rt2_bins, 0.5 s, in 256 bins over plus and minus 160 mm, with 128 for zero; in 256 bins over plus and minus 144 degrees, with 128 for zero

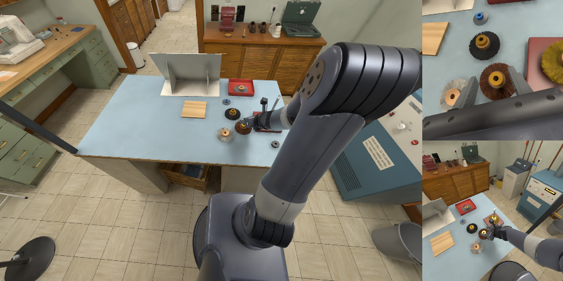R 536 0 928, 64 27 -71, 38 -93 -1, 58. Base. Head 4 56. Camera 12 158 1492, 56 4 -83, 7 -100 0

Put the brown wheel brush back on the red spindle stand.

0 129 129 119 128 128 128 133 128 128 128 128 128
